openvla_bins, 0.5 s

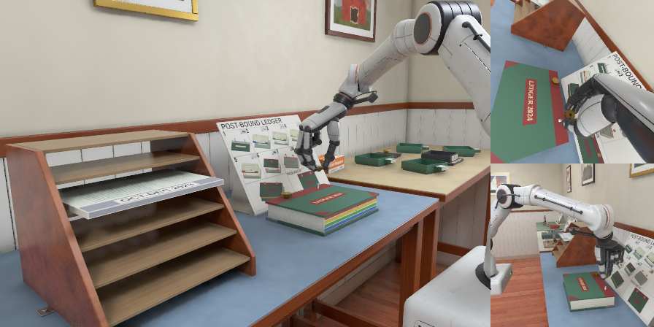R 225 2 1180, 1 98 19, -99 4 -16, 19, tips 21 45 177, 34 83 178, 9 87 178, -15 61 80, -31 59 72. Base. Camera 351, -2 -98 -18

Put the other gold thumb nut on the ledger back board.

130 129 130 129 125 127 8 128 128 128 128 128 128 128 128 128 128 128 128 128 128 128 128 128 128
